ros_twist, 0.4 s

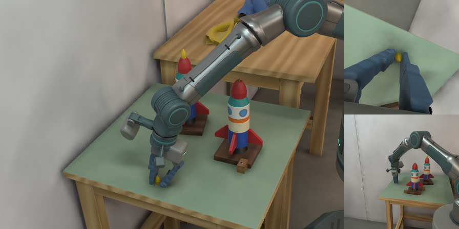R 611 473 12, 26 0 -97, 97 0 26, 17. Base. Camera 151 1320 823, 36 -77 -54, -92 -38 -7

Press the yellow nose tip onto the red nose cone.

twist: {linear: {x: 0.001, y: 0.000, z: 0.000}, angular: {x: 0.00, y: 0.00, z: 0.00}}
gripper: {position: 0.010}
cmd_vel: {linear: {x: 0.000, y: 0.000}, angular: {z: 0.000}}
